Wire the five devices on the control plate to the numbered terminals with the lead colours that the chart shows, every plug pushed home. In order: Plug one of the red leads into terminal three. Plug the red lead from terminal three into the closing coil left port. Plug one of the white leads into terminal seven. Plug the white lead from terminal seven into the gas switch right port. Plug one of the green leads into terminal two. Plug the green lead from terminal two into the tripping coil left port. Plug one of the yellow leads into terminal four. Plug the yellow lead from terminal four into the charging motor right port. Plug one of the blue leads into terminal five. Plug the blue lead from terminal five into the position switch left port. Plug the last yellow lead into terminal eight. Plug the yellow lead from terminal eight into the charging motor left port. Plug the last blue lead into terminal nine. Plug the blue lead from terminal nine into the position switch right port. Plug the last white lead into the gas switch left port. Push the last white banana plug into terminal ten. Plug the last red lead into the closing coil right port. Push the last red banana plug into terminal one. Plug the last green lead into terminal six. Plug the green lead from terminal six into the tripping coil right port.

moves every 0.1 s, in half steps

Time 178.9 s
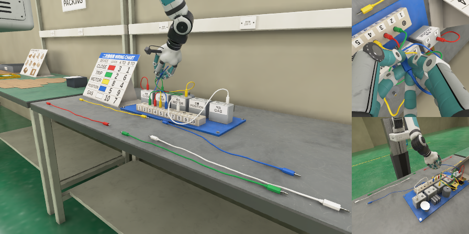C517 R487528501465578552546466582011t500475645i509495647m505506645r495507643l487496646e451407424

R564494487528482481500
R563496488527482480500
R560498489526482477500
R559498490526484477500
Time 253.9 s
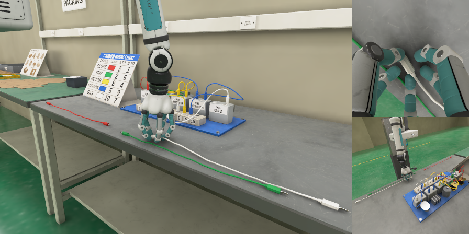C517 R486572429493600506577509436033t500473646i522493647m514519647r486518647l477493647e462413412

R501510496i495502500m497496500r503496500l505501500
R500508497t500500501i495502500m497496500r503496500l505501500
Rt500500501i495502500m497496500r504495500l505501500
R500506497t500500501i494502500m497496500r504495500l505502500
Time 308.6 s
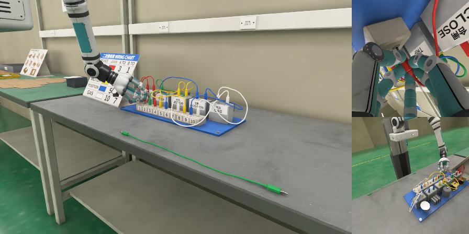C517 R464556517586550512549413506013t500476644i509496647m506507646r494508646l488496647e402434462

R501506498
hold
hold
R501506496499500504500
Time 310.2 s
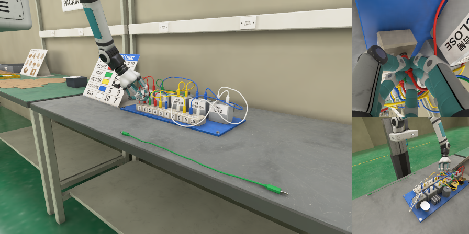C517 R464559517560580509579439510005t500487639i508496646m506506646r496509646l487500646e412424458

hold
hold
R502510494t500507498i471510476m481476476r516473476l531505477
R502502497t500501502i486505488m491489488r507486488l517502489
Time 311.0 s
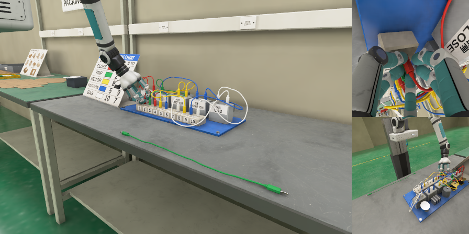C517 R464560517560580508579440510023t500479647i518494646m511515646r488516646l481494646e412424458

R495486497t500498502m505508502r497503501l497498501
R492478497t500498500i502500500m504506501r498503500
R486468495t500497499i504499500m505508500r497504500l496499500
R480458493t500495499i506498500m505508500r497504500l495499500
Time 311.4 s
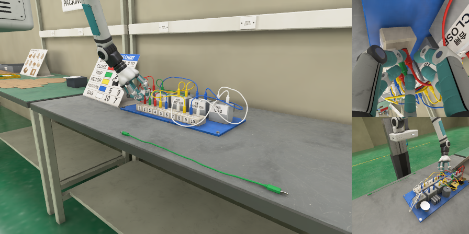C517 R462554517560580509579440510035t500476647i522493646m516523646r485520646l478492647e410420457

R474446484499502509500r498503500
R472440467496506519500i503499500m500499500
R476442444495510528500m498496500
R484452422495512531500
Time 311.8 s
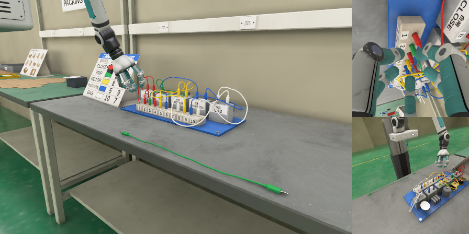C517 R456543508548588504588452507040t500473647i526492647m517524647r484522646l475492647e409406451

R492466408495516531500
R497478404497518532500m499499500
R503488404498520533500
R507494401501522530500
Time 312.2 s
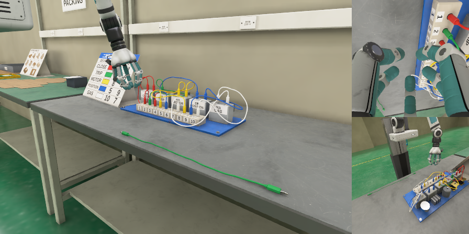C517 R455539488527596498596473496039t500473647i526492646m516522647r484522646l474492647e415393441

R509502401502524528500
R511506402503526527500
R511510405505528523500
R511514405508530520500
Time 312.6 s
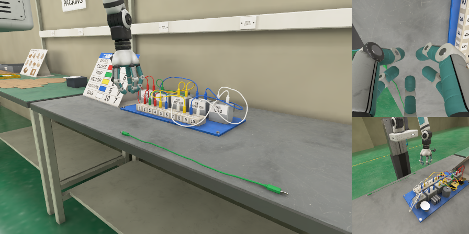C517 R456541468508600498597492476039t500473647i526492646m516522647r484522646l474492647e424388431

R511520405507530517500
R513522406506530516500
R514528409505532513500
R513536413505532511500
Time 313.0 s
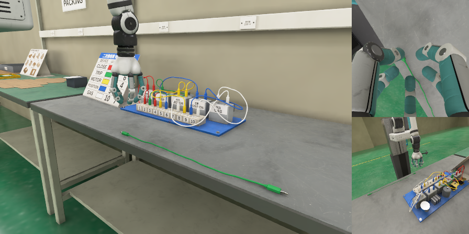C517 R459547448497600503589504454039t500473647i526492646m516522647r484522646l474492647e434388423

R512544425503530510500
R509546440501526508500
R505546459501518506500
R503542475500512500500
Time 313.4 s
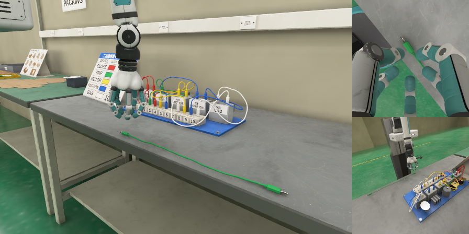C517 R460557437492600505579509440039t500473647i526492646m516522647r484522646l474492647e445394419

R501526488
R499508494
hold
hold
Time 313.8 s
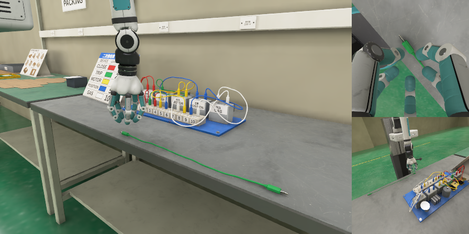C517 R460559436493600505579508439039t500473647i526492646m516522647r484522646l474492647e447397420

hold
hold
R499500502
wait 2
R498498499
hold
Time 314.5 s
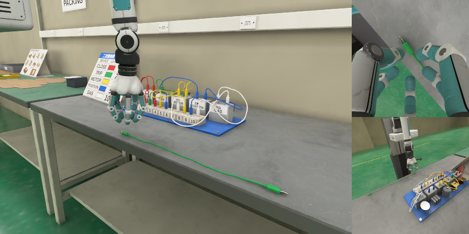C517 R460559437494600505579508439039t500473647i526492646m516522647r484522646l474492647e447397420

hold
R494528501502500501500
R490556503
R493560503
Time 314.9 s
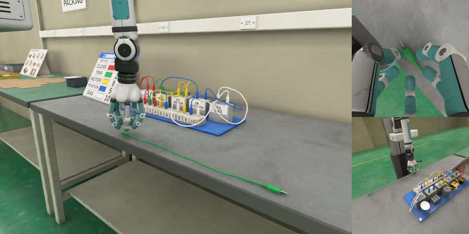C517 R459567438493600505579509439039t500473647i526492646m516522647r484522646l474492647e449403423

R499544502
R498528499
R498516499t500502500i499501500m499499500r501499500l502501500
R498508499t500501500i496502500m497496500r503497500l505502500
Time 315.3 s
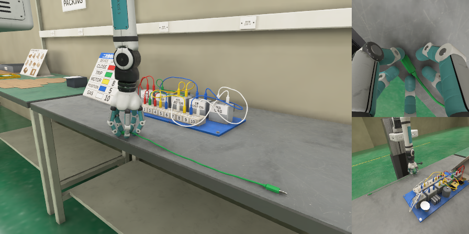C517 R459572438493600505579509439038t500473647i525492647m516522647r484521646l475492647e452409425

R501508498
Ri495501500m497496500r503496500l505501500
R500510497i495501500m497495500r503496500l505501500
Ri495501500m497495500r503496500l505501500
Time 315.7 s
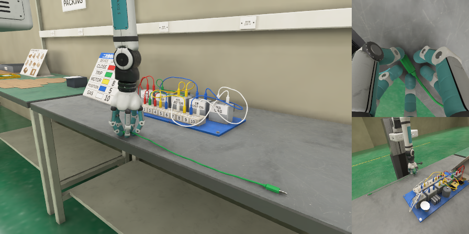C517 R459572438493600506579509439033t500472647i520493647m514520647r488517647l481494647e452409425

R500508497t500501500i495502500m497495500r503496500l505502500
Ri495502500m496495500r503496500l505502500
R497508498i495502500m496494499r503496500l505502500
R497506498i495502500m496494499r503496500l506502500
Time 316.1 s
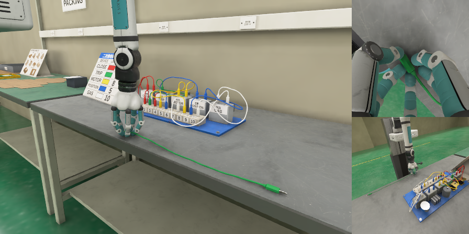C517 R459572438493600506579509439027t500471647i514496647m511516647r491513647l486496647e452409425

Ri494502500m496494499r503495500l506502500
R498502496500500500500i494502500m496495500r500499499l501500499
Ri498500499m499499499r501497499l503500498
R498496499t500511495i485504490m492489492r508487491l517505490
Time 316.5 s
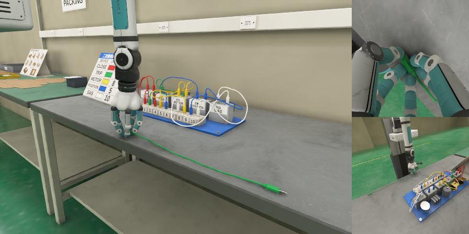C517 R459572438493600506579509439024t500471647i512496648m509512647r491513648l487496648e452409425

R498490499t500521490i474508480m485479482r517477481l529509480
R498476499t500527485i467510471m481473474r521471472l536511470
R498462496t500523486
R498452496t500519489i467511471
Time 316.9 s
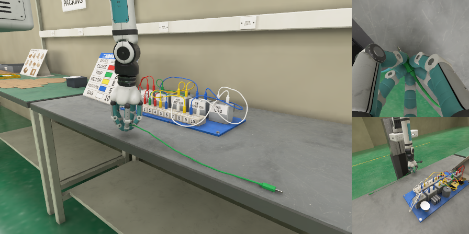C517 R459566438493600506579509439014t500478644i511496647m508509645r493509645l489496647e450405424

R500448497i468511472r519474475l534512470
R500464497
Rm481477477
hold
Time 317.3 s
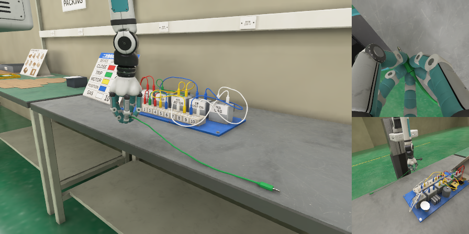C517 R459560438493600506579509439014t500478644i511496647m508509645r493509645l489496647e447398421

hold
R502480504501492491500
R505462511503484482500
R508460516503478478500
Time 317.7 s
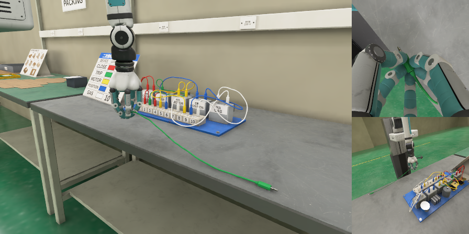C517 R460555440501600507584503445014t500478644i511496647m508509645r493509645l489496647e444394421

R512468518503476475500
R515472520503474475500
R515474523501474474500
R517476524501474474500
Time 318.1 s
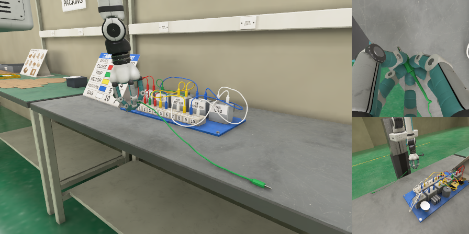C517 R464550445518598510592487462014t500478644i511496647m508509645r493509645l489496647e437389422

R519474526501472474500
R524472532503470475500
R531468542504468481500
R538466550504468483500r520475475l535512470
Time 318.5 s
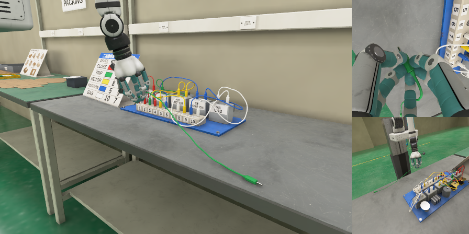C517 R470543453530594518595472484014t500478644i511496647m508509645r493509645l489496647e433387423

R540466551504468483500
R537472548504468481500
R535476544505470476500
R531478542504472473500
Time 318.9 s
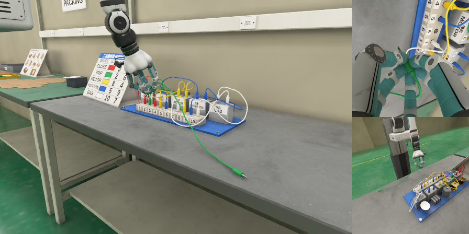C517 R479538464539588528591458504014t500478644i511496647m508509645r493509645l489496647e432386423

R532478545504474473500
R533480546504474473500
R535482544504474473500
R536482546505474472500i467512472m480478478
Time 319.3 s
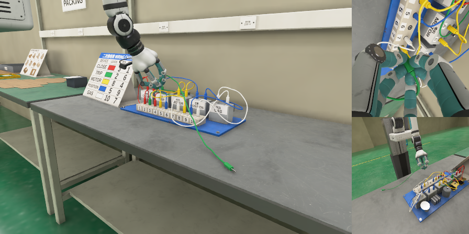C517 R486533475549578539578441520014t500478644i511496647m508509645r493509645l489496647e433388425

R537484548505474472500
R538488550507476473500
R538494550507476473500t500520488i467511472m481475476r519473474
R538506550505474472500
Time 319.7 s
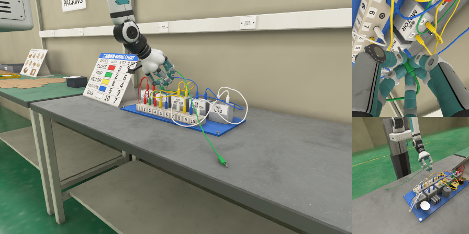C517 R495531487555565552560426530014t500478644i511496647m508509645r493509645l489496647e436394428

R536522546505474472500
R523550526501474474500
R508572506499476477500
R496574492497480483500
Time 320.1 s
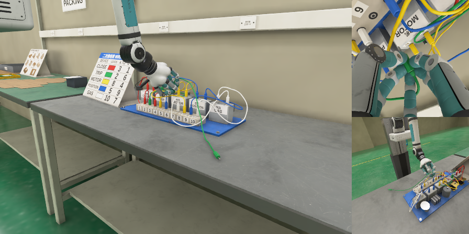C517 R499543492555555562539417539014t500478644i511496647m508509645r493509645l489496647e444408433

R490562486497486490500
R490548486497494498500
R493536490496498502500
R496518492498500503500
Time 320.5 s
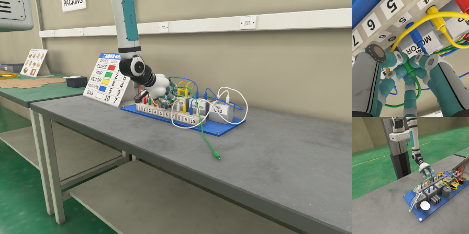C517 R497553490554556563536417543014t500479644i511496647m508509645r493509645l489497647e448418435

hold
hold
R500500497
hold
R500506497499500502500
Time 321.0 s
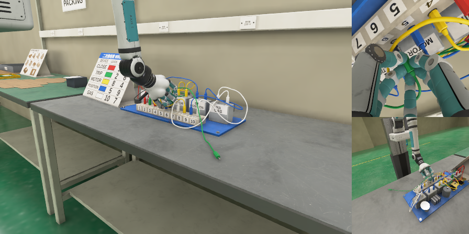C517 R497553490553556563536417543014t500479644i511496647m508509645r493509645l489497647e448418435

R500512497
R500514497499500502500
R500512497
R501510498
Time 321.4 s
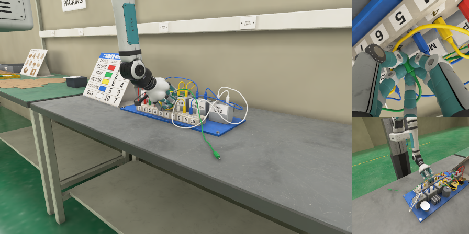C517 R497556490553558562537418544014t500479644i511496647m508509645r493509645l489497647e449420435

R501510498
hold
hold
hold
R500508497498500503500
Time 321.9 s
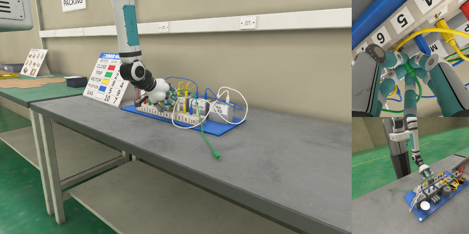C517 R497557490553558562537418544014t500479644i511497647m508509645r493509646l489497647e449421435

R498510496493500507500
R500508497484500516500
R500502497475500521500
R498500499470500525500
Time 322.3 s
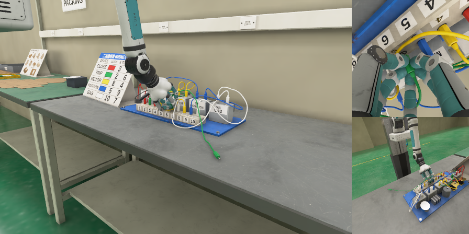C517 R497558490545571554546430555009t500485641i511497646m508509645r493509645l489498647e448418435

R500500500469500527500
R500502500470500528500t500512493r519474474l535509471
R498502499473500525500
R497510498486500512500
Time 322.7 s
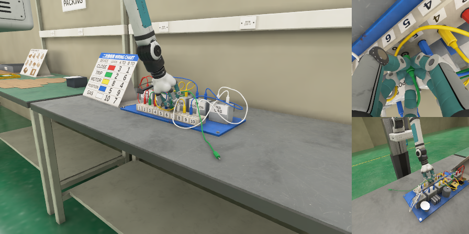C517 R498558490532587538556450566006t500487641i511497646m507508644r494508645l489498647e446413434

R496518495500500500500i466510472r519474475
R496526495505500496500l536509471
R500530497502500497500
Rr519473474
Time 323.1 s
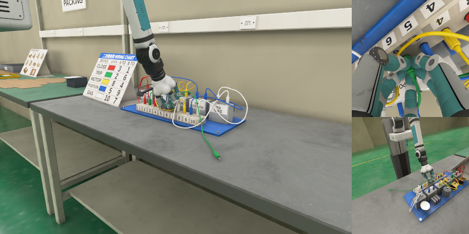C517 R498560490535584541554446565006t500487640i511498646m507508644r494509645l490499647e446415434

R498520499
hold
hold
R500510497t500509495i469509475m483478479r517475477l533508474
R500502497t500504500i483504488m490488490r509487489l518503487
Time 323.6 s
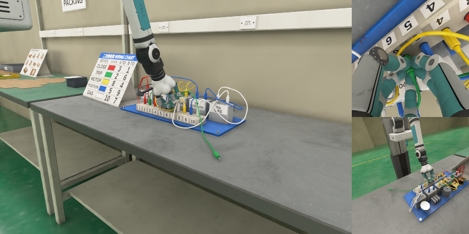C517 R498560490534585540554447565007t500487641i511497646m507508644r494509645l490498647e446414434

R500500497t500497505i500499498m500502500r499501499l500498497
R500500497t500495505i507497500m504507502r495506501l493496499
R500498497t500494505i507497500m504507502r495507501l492496500
R500496497t500495503i507497501m504507502r495506501l492495501
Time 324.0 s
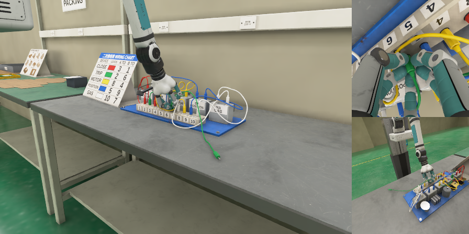C517 R497560490534585540555448565020t500481647i515494646m511514646r490514646l487497644e446414434

R498490496t500498501i506498501m501502500l492495502
R495480494t500499500i506499501m501501500r496504501l491495502
R493466490t500496500i509498501m502503500r495506501l488495502
R490454483t500493499i508498500m504506500r493509500l486496501
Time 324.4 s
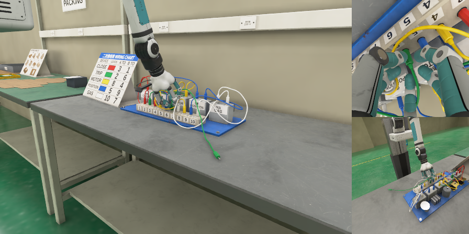C517 R496555488534585540555447565029t500478647i523492647m513517647r485519647l477491646e445410433

R489446470496492495500i504499500r494509500l487497501
R493442455490482490500m503504500
R504444439484480488500r498504500
R516454426479480492500r502498500l502502500
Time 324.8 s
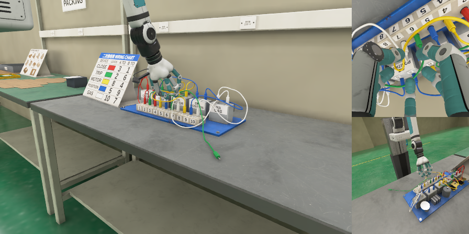C517 R496543478535586537543450575042t500473646i526491647m516522647r480527647l467489647e442398426

R523466426474482499500r503496500l506503500
R528476429470484503500r503496500l507503500
R530484430468486507500
R533488430469486510500
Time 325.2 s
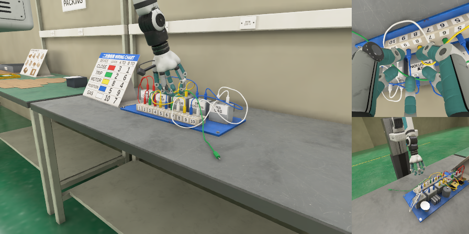C517 R501539462529593521534469589039t500473646i526491647m516522647r483523647l473492647e443392419

R538492426473486510500r501499500
R543496420478484507500
R543500413482482502500
R545504409486482500500
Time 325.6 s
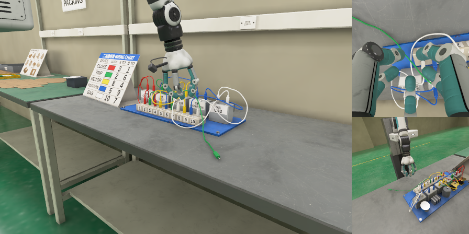C517 R510539445524597510523485596038t500473646i526491647m516522647r484522647l474492647e448392412

R548510409485482504500
R550516410481480509500
R548522412482480512500
R549526414485480511500
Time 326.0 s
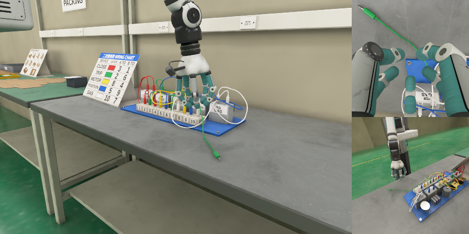C517 R521543425516599501509498600038t500473646i526491647m516522647r484522647l474492647e455396404

R547532418486478512500
R543538423486478512500
R537544435489480512500
R529548449491480513500
